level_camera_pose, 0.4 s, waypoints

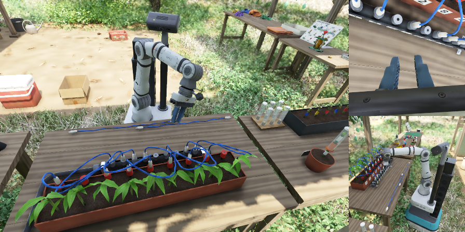R 43 538 619, -26 90 -36, -74 -42 -52, 23. Base. Camera 726, 4 64 77, 100 -6 0
R511634405474590464426458448023 B500500500

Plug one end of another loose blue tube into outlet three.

R497644417460589477454459421023
